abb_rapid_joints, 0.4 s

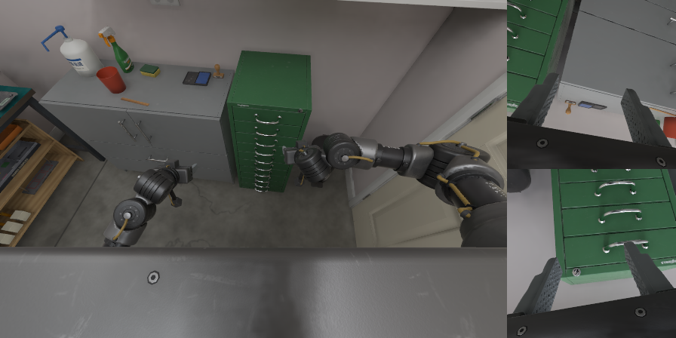R joints 55 34 -86 115 -40 -76 121, 546 -155 932, 75 3 -66, -9 100 -5, 70. L joints -5 24 -17 125 -7 -70 35, 479 256 908, 71 -3 -70, 3 100 -1, 70. Torso joints 842. Base. Head 0 60. Camera 117 0 1521, 50 0 -87, 0 -100 0
T_ROB_R: MoveAbsJ [55.3,34.0,-86.3,114.7,-39.9,-76.3,120.7], vmax, fine, tool0;
T_ROB_R: g_MoveTo 69.7;
T_ROB_L: MoveAbsJ [-5.3,23.7,-17.3,124.9,-6.5,-69.6,34.6], vmax, fine, tool0;
T_ROB_L: g_MoveTo 70.2;
Set_torso [842.4];
Set_base [0.0,0.0,0.0];
Set_head [0.1,60.0];

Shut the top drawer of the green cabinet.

Stop;
